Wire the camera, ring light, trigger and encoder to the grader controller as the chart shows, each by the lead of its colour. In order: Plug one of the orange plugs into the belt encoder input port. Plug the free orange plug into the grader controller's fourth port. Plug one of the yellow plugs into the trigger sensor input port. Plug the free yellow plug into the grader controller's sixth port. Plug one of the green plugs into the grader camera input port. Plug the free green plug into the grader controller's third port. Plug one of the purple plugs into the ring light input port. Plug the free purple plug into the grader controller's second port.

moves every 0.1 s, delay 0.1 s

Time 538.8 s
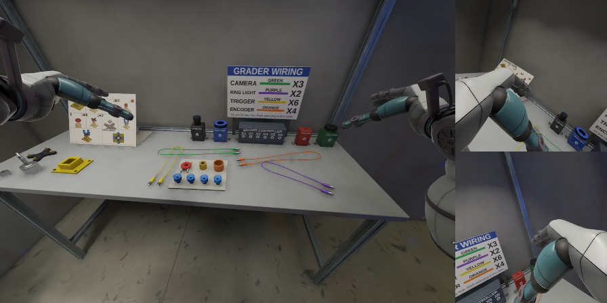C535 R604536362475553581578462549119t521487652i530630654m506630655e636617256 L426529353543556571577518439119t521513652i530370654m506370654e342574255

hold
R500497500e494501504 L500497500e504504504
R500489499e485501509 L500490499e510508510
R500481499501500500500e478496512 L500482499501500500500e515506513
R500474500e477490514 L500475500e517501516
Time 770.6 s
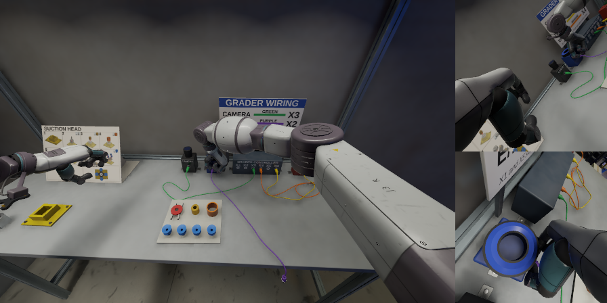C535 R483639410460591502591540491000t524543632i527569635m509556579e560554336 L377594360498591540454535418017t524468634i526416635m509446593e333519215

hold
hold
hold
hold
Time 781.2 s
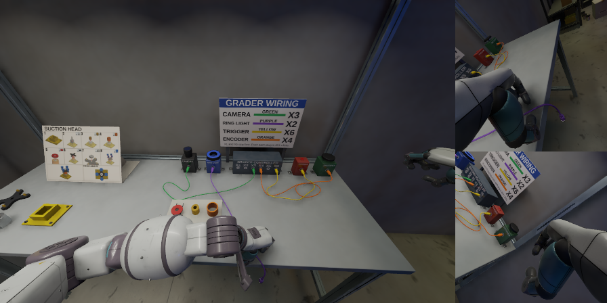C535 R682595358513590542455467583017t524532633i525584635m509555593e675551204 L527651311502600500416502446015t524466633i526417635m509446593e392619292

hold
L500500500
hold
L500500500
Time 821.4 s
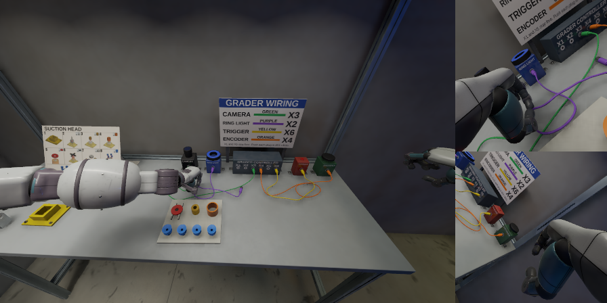C535 R682595358513590542455467583017t524532633i525584635m509555593e675551204 L463643384506598520480521404000t525453634i529436636m509444579e359554297

hold
hold
hold
hold
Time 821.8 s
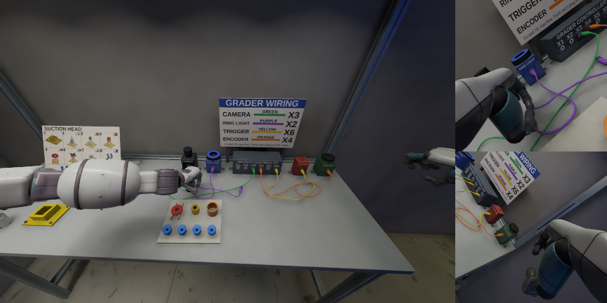C535 R682595358513590542455467583017t524532633i525584635m509555593e675551204 L463643384506598520480521404000t525453634i529436636m509444579e359554297

hold
hold
hold
hold
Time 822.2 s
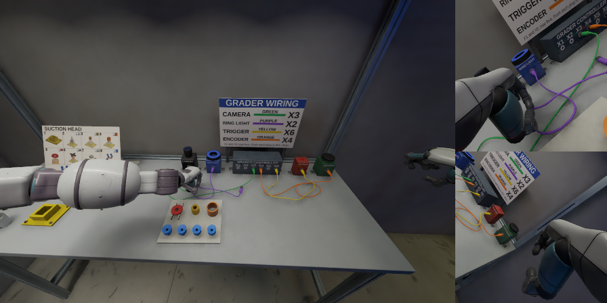C535 R682595358513590542455467583017t524532633i525584635m509555593e675551204 L463643384506598520480521404000t525453634i529436636m509444579e359554297

Lt500499498i499500498m500501503
Lt500509500i498488499m500500507
Lt500514501i497481500m500501511
Lt500514502i498483501m500500508
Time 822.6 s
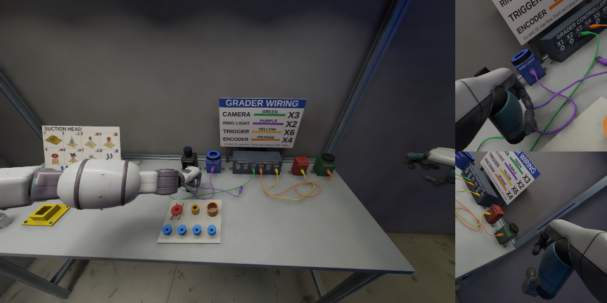C535 R682595358513590542455467583017t524532633i525584635m509555593e675551204 L463643384506598520480521404000t524455633i528433635m509445582e359554297

Lm500501506
Lt500502499
Lm500501502
hold
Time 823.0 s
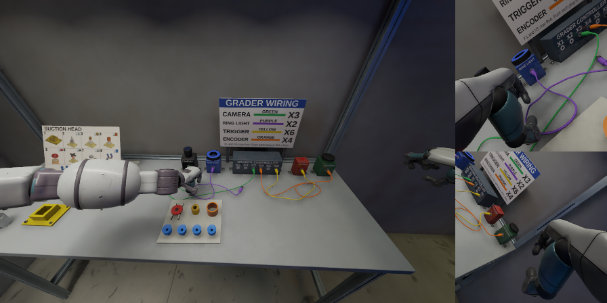C535 R682595358513590542455467583017t524532633i525584635m509555593e675551204 L463643384506598520480521404017t524468634i526416636m509446592e359554297

hold
L500498500
L501493500
L503486500500498500500
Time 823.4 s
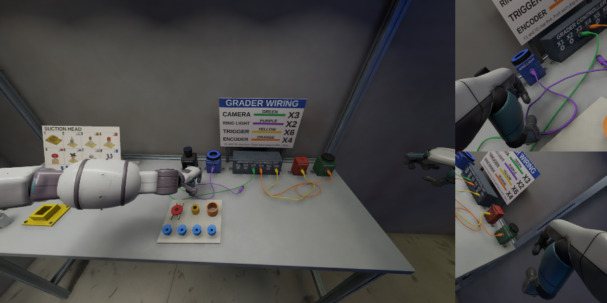C535 R682595358513590542455467583017t524532633i525584635m509555593e675551204 L463643384506598520480521404016t524467633i526416636m509446593e359554297

L513479499501493499500
L524475498502488498500e516498518
L533476497503481496500e527504528
L538478498504475495500e537510535
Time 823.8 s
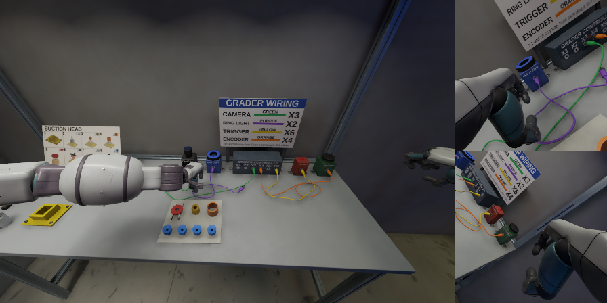C535 R682595358513590542455467583017t524532633i525584635m509555593e675551204 L468635384506597522489522403016t524467633i526416636m509446593e362553301

L539484497503472493500e544516537
L537486497503471492500e548518536
L536492497502471491500e551520535
L535495497500472491500e554521532
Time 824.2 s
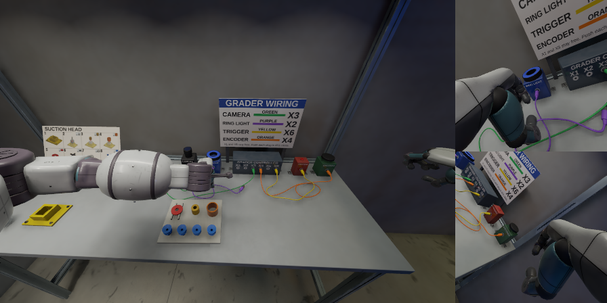C535 R682595359513590542455468583017t524532633i525584635m509555593e675551204 L483627383507596528529525408016t524467633i526416636m509446593e378559315

L536498498497472491500e556522529
L536500499495472492500e559522525
L536504499492472494500e562523522
L536507500490472496500e564511522
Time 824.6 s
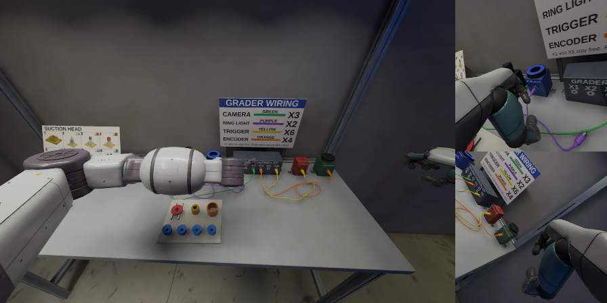C535 R682595358513590542455468583017t524532633i525584635m509555593e675551204 L498626383509595528566515427016t524467633i526416636m509446593e400568326

L536512500488473499500e567494523
L535513501487474501500e566486520
L533516501487477502500e563484515
L528521500488481503500e556486511
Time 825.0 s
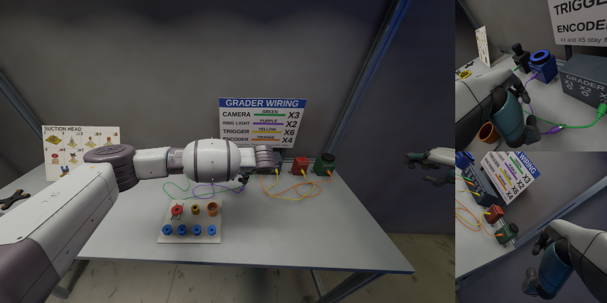C535 R682595358513590542455468583017t524532633i525584635m509555593e675551204 L512630382504599515590503457016t524467633i526416636m509446593e427568335

L519523501492487503500e542489507
L510524500495492502500e527494503
L503518500e514495501
L500511500499499500500e506495501
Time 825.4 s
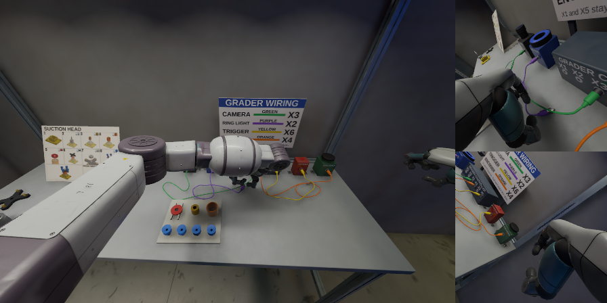C535 R681595358513590542455468583017t524532633i525584635m509555593e675551204 L520640382499600503597502477016t524467633i526416636m509446593e445564338

L499506500e501498501
L500502500
hold
hold
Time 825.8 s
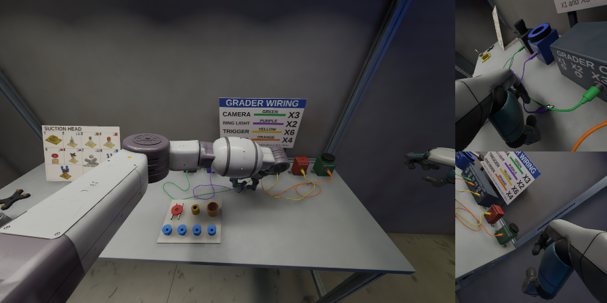C535 R682595358513590542455467583017t524532633i525584635m509555593e675551204 L521643382499600502598502478016t524467633i526416636m509446593e447563339

hold
hold
hold
hold
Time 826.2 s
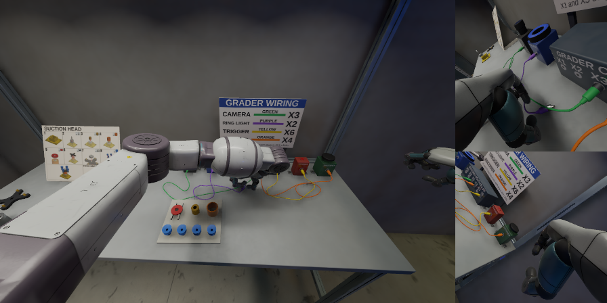C535 R682595358513590542455467583017t524532633i525584635m509555593e675551204 L521643382499600502598502478016t524467633i526416636m509446593e447563339

hold
hold
hold
hold
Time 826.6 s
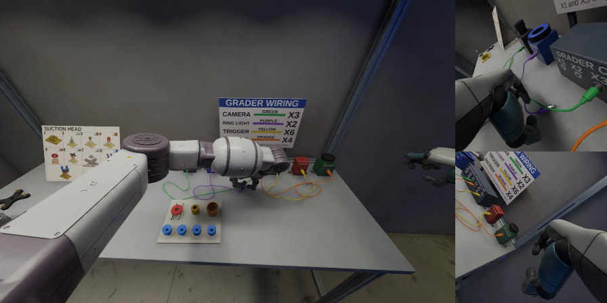C535 R682595358513590542455467583017t524532633i525584635m509555593e675551204 L521643382499600502598502478016t524467633i526416636m509446593e447563339

hold
L501501504500502500500t500503500i500498500
L503502508500504500500t500507500i499494499
L505504512500507500500
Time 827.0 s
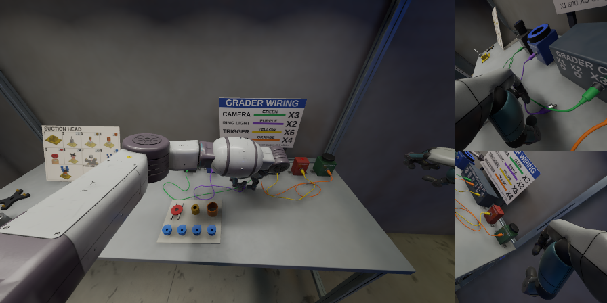C535 R682595358513590542455467583017t524532633i525584635m509555593e675551204 L521643383499600502597502477017t524468633i526415636m509446593e447563339

L506505515500509500500
L505509513500509500500
L504511509501507500500
L502511504
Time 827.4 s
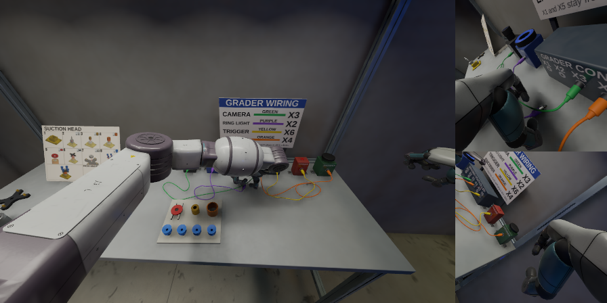C535 R682595358513590542455467583017t524532633i525584635m509555593e675551204 L523646388498600501594502466026t524474633i525410635m509446593e449562339

L500507501
L499504500
hold
hold
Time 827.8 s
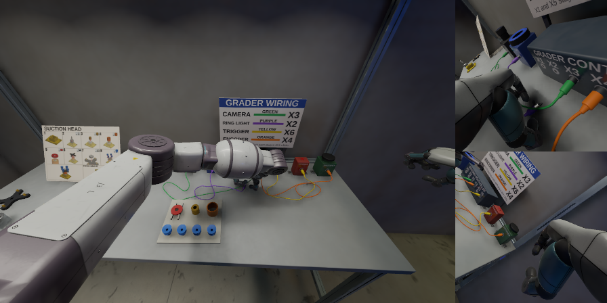C535 R682595358513590542455467583017t524532633i525584635m509555593e675551204 L523649389499600502593502463026t524474633i525410635m509446593e449564338

hold
hold
L500501500
L500503500e501498500
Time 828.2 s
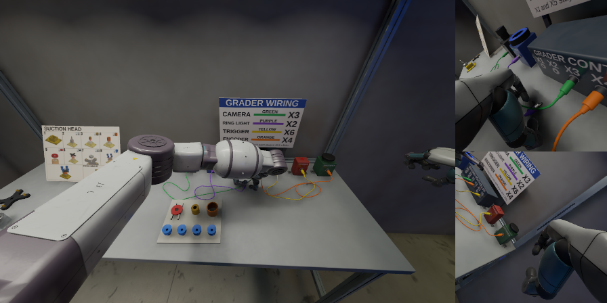C535 R682595358513590542455467583017t524532633i525584635m509555593e675551204 L523649389499600503593502463026t524474633i525410635m509446593e449564338

L500505500
L501505500
L500505500
L500505500
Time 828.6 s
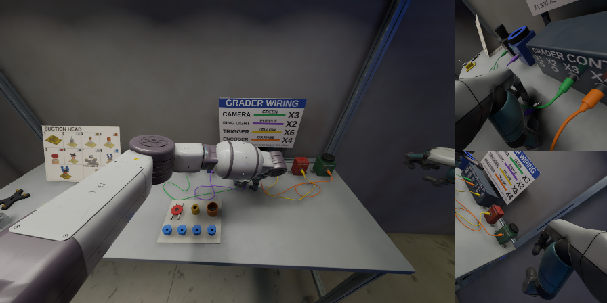C535 R682595358513590542455467583017t524532633i525584635m509555593e675551204 L523651389499600503593502463026t524474633i525410635m509446593e450564338

L500504500
L500500500
Li500500501
hold
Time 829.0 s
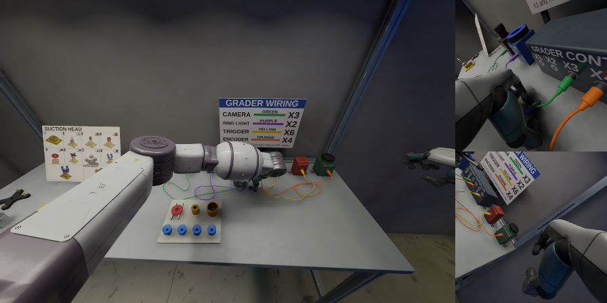C535 R682595358513590542455467583017t524532633i525584635m509555593e675551204 L523652390499600503593502463026t524474633i525410635m509446593e450565338

hold
hold
hold
L501500503499493500500t500498500i500502500
L501500505499487499500t500495500i501505500
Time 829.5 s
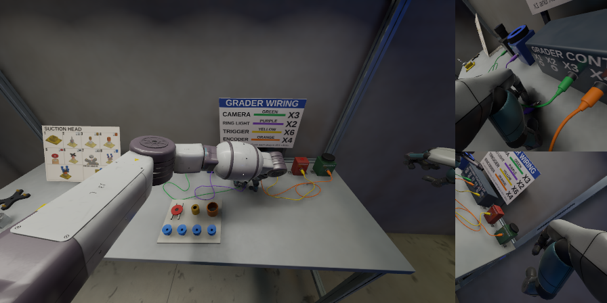C535 R682595358513590542455467583017t524532633i525584635m509555593e675551204 L523652390499600503593502464026t524474633i525410635m509446593e450565338

L501500504500490499500i501505500
Lt500496500i501505500
Li500505500
Lt500498500i500505500
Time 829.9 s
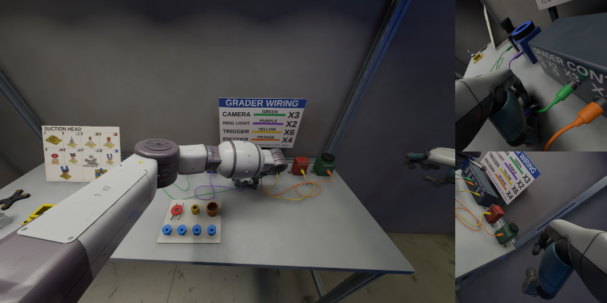C535 R682595358513590542455467583017t524532633i525584635m509555593e675551204 L524652391499600502597501475018t525469633i526416635m509446593e453567338

Lt499498500i500505500
Lt500497500i501505500
L501501501t500496500i501505500
Lt500496500i501505500
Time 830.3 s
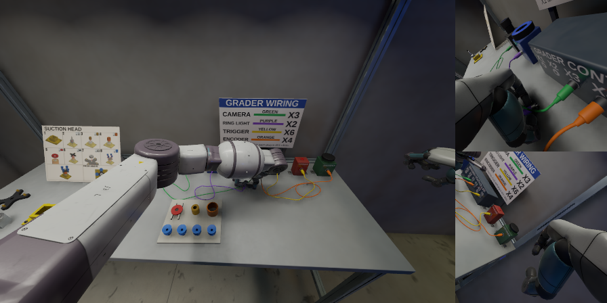C535 R682595358513590542455467583017t524532633i525584635m509555593e675551204 L524652391499600502597501475011t524466633i526423635m509446593e453567338

L500501500t500496500i500505500
Lt500497500i500505500
Lt500497500i501505500
Lt500496500i501505501
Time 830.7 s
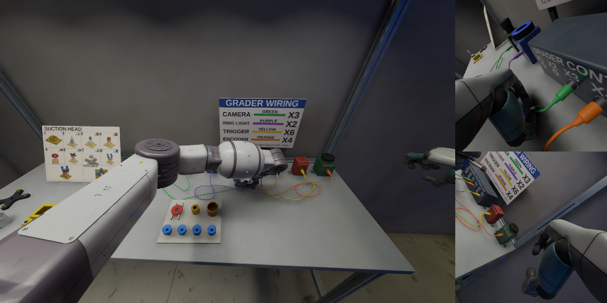C535 R682595358513590542455467583017t524532633i525584635m509555593e675551204 L524652391499600502597501475004t524461633i527429635m509446593e453567338

Lt500499499i500501499
Lt501494497i501505497m500500497
Lt501489495i501509494m500501496
L500499499t501488495i502510494m500500496
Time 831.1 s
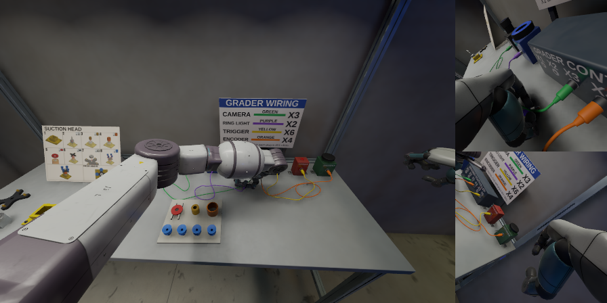C535 R682595358513590542455467583017t524532633i525584635m509555593e675551204 L524652391499600502597501475001t525460633i528431635m509446591e453567338

L499498497t501488495i502511494m500500496
L497498493m500500496
L495499490m500500496
L494500488t501488495m500500496
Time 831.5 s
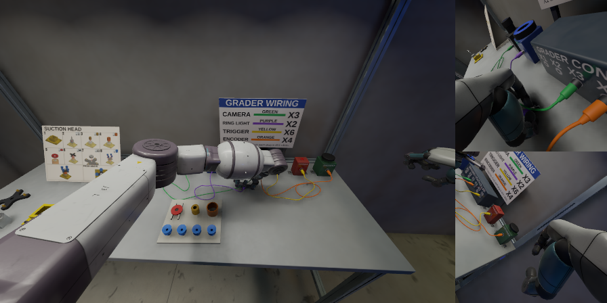C535 R682595358513590542455467583017t524532633i525584635m509555593e675551204 L523651389499600502597501475000t524459632i527431634m509446586e452567338

L494500488
L496497492m500500496e494496501
L497491495
L498482495500499498500
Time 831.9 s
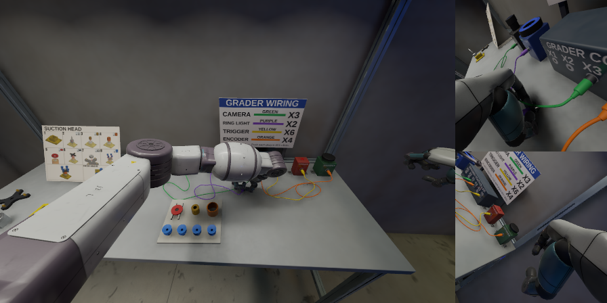C535 R682595358513590542455467583017t524532633i525584635m509555593e675551204 L521650385499600503597501475000t524458632i527431634m509446581e448567338

L497475494500496495500t502488495i502512494m500498499
L497470498500493490500e477490500
L499469504500490485500e475492499
L503472512498488482500e478497498
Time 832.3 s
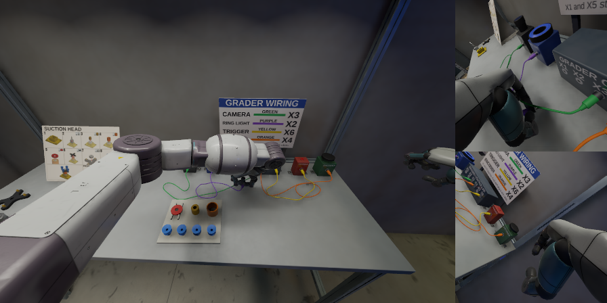C535 R682595358513590542455467583017t524532633i525584635m509555593e675551204 L520639384510599504598491482000t524459633i527431635m509444579e441563338

L507478519495488482500e485502498
L509488526493489482500e493506499
L509497529493490483500
L506509527494492487500
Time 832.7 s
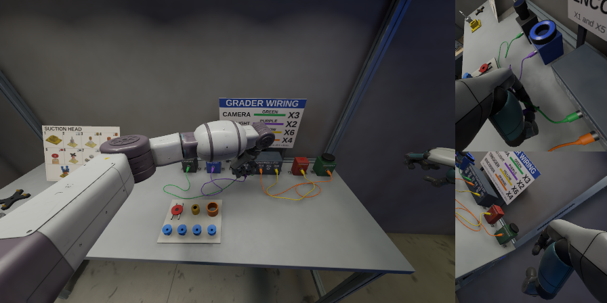C535 R682595358513590542455467583017t524532633i525584635m509555593e675551204 L524631392535594501594465501000t524459633i527431635m509444579e435563338

L504517523495495490500
L502522517
L501520513500499498500
L502515508
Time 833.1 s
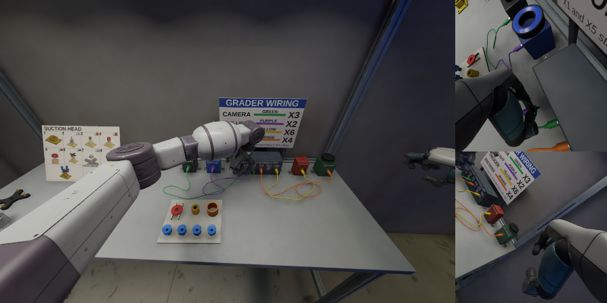C535 R682595358513590542455468583017t524532633i525584635m509555593e675551204 L526638401545589498589455509000t524459633i527431635m509444579e437569337

L501510504
L500505502
hold
hold
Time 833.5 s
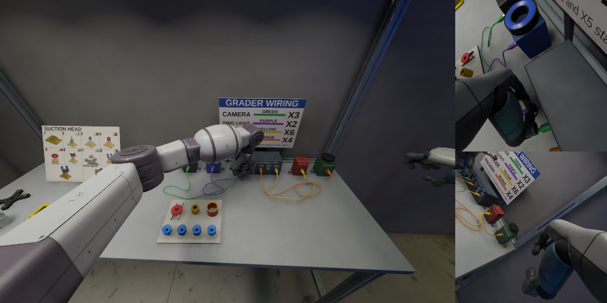C535 R682595358513590542455467583017t524532633i525584635m509555593e675551204 L526642403546589498589455509000t524459633i527431635m509444579e439571336

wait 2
L500500502
L500500504501499500500
L500499505501498500500
L501499505501498500500
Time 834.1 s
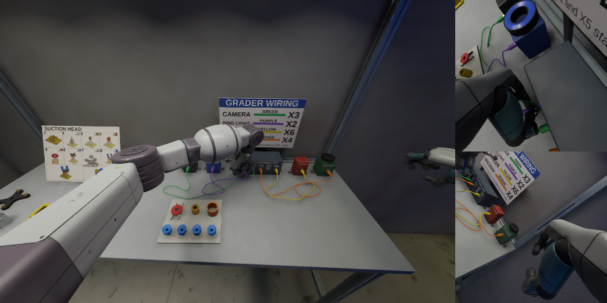C535 R682595358513590542455467583017t524532633i525584635m509555593e675551204 L526642404546589499589455509000t524459633i527431635m509444579e439571336

L501499505501498500500
L500500504501498500500
L500500504
L500500503
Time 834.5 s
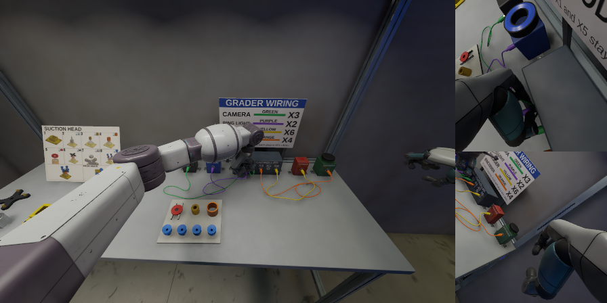C535 R682595358513590542455467583017t524532633i525584635m509555593e675551204 L526641406546589502588455511000t524459633i527431635m509444579e440571337

hold
hold
hold
L500500501
L500500503501499500500e501496501
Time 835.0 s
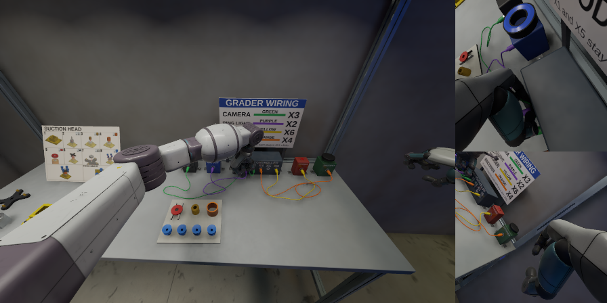C535 R682595358513590542455467583017t524532633i525584635m509555593e675551204 L526641406546589502588455511000t524459633i527431635m509444579e441571337

L501500505
L500500505
L500501504
L500500506
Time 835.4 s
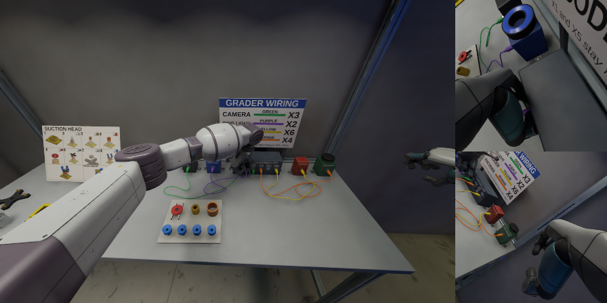C535 R682595358513590542455467583017t524532633i525584635m509555593e675551204 L527641408546589503588454512000t524458633i527431635m509444579e442570337

L501500506
L501500507
L500500508
L500500509
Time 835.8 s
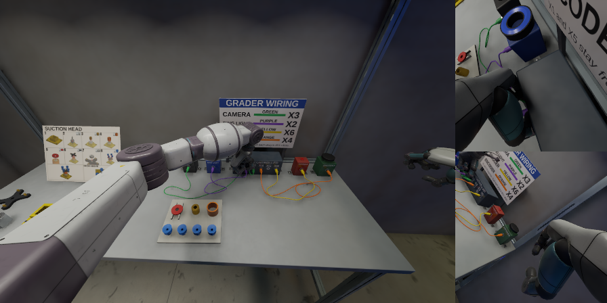C535 R682595358513590542455467583017t524532633i525584635m509555593e675551204 L527641410546589503588454512000t522458632i527431635m509444579e443570337

L501500508
hold
L501500506
hold
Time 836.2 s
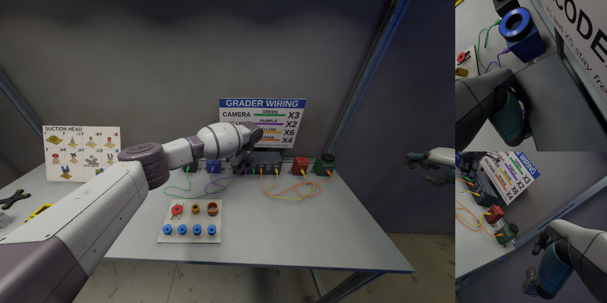C535 R682595359513590542455467583017t524532633i525584635m509555593e675551204 L527641411546589504588454512000t522457632i527431635m509444579e444569338

hold
L500501501
hold
hold
